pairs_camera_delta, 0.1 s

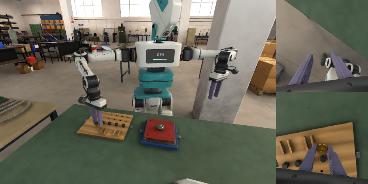R -235 182 771, -1 90 43, -86 -23 46, 32. L 505 28 881, 0 90 43, -85 22 -47, 54. Base. Camera 539, 1 -90 -43

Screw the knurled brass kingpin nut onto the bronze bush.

R: position x=+51 y=-4 z=-8 rotation rx=-0.1 ry=-8.3 rz=-4.7 grip=-4 | L: position x=+0 y=+0 z=+0 | base forward=+0 left=+0 turn_left=+0.0
